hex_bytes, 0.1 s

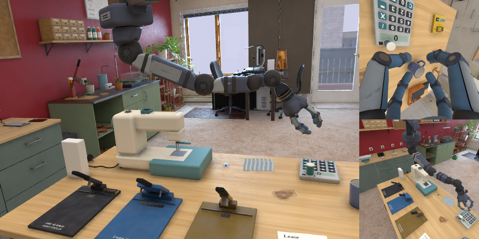R 506 346 1062, 61 79 -12, 41 -44 -80, 45, tips 0 -31 147, 30 0 147, 0 31 146, -31 0 147. Base. Camera 1345, -2 26 97, 100 7 0

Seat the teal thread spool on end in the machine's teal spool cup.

7D07D0859800800800B35800800800800800800800800800800800800800800800
